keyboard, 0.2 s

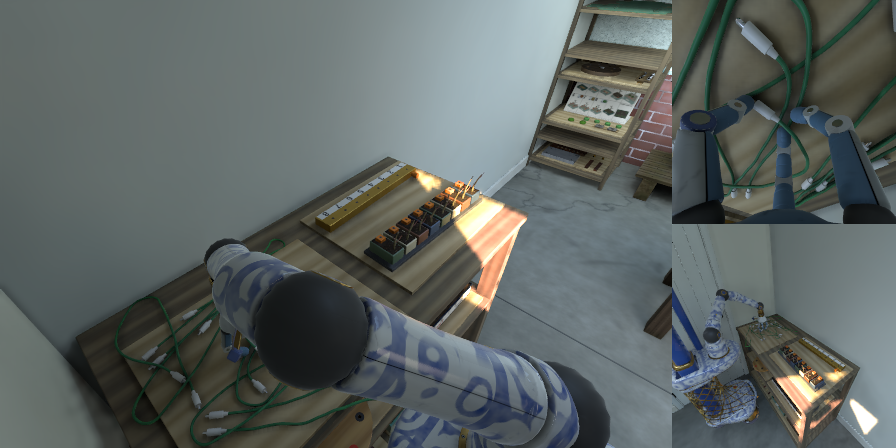R -195 665 428, -2 100 1, -89 -2 46, 38, tips 0 -47 148, 15 9 147, -15 8 147. Base. Camera 1537, -2 63 78, 100 3 0

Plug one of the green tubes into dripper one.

> x5 thumb 0 3 -1 index -4 -2 0 middle 3 -2 0
